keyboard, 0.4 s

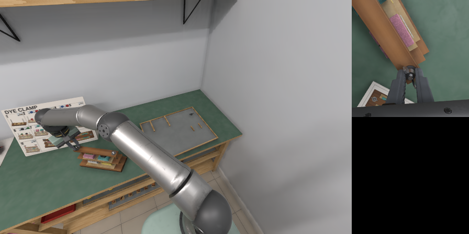R -536 634 399, 0 100 0, -56 0 -83, 14. Base. Camera 1550, 0 72 70, 100 0 0

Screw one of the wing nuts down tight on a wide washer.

> e7 x14
